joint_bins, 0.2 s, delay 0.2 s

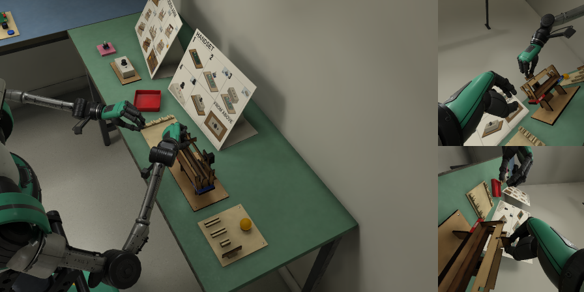R joints 46 21 -43 96 48 -49 -57, 593 28 181, 74 10 -66, 0 99 15, 0, tips 15 38 124, 17 53 126, 7 44 66, -10 42 59, -22 41 53. L joints 0 68 -23 115 30 17 27, 486 186 158, 64 -53 -56, -42 37 -83, 14, tips 15 -32 124, 24 -61 126, 7 -62 126, -10 -41 66, -21 -39 59. Torso joints 326. Base. Camera 183 -857 1266, 35 56 -75, 87 -49 4

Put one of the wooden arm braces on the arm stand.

127 128 127 127 128 130 127 1 128 128 128 128 128 128 128 128 128 128 128 128 128 128 128 128 128 128 128 128 128 128 38 128 128 128 128 128 128 128 128 128 128 128 128 128 128 128 128 128 128 128
